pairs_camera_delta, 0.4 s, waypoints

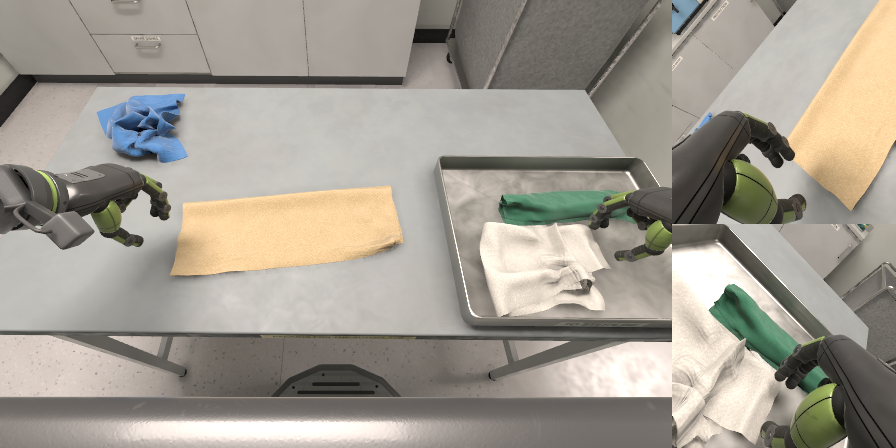R 447 23 527, -1 50 87, -19 -85 49, 42, tips 15 19 124, 24 76 125, 7 76 125, -10 41 65, -21 39 59. L -282 1 486, 0 53 85, -36 79 -49, 35, tips 15 -22 124, 24 -72 126, 7 -72 125, -10 -40 66, -21 -39 60. Base. Head 0 58. Camera 1329, 0 -53 -85

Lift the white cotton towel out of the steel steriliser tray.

R: position x=+3 y=+11 z=+28 rotation rx=+0.0 ry=+2.1 rz=+2.7 grip=-4 thumb thumb_x=+0 thumb_y=+1 thumb_z=+0 index index_x=+0 index_y=-2 index_z=+0 middle middle_x=+0 middle_y=-1 middle_z=+0 ring ring_x=+0 ring_y=+0 ring_z=+0 little little_x=+0 little_y=+0 little_z=+0 | L: position x=+0 y=+0 z=+0 rotation rx=+0.0 ry=+0.0 rz=+0.0 grip=-1 thumb thumb_x=+0 thumb_y=+0 thumb_z=+0 index index_x=+0 index_y=+0 index_z=+0 middle middle_x=+0 middle_y=+0 middle_z=+0 ring ring_x=+0 ring_y=+0 ring_z=+0 little little_x=+1 little_y=+0 little_z=-1 | base forward=+0 left=+0 turn_left=+0.0
